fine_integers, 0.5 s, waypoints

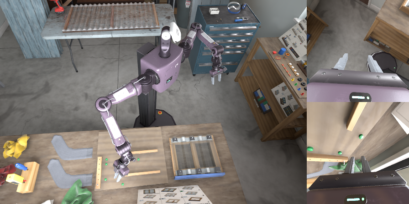R 267 -730 105, 7 -60 -80, 98 -12 18, 21. L 355 386 205, 35 -12 -93, -34 -94 -1, 62. Base. Camera 621 -800 1404, -37 44 -82, 76 65 2
26675,-72990,10473,19606,16399,-4735,2075,35524,38582,20455,29880,-5198,5812,6203,0,0,0

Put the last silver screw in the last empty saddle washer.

18334,-82208,9879,15257,19214,-6067,2075,35550,38599,20427,29869,-5191,5801,6203,6,3,-2
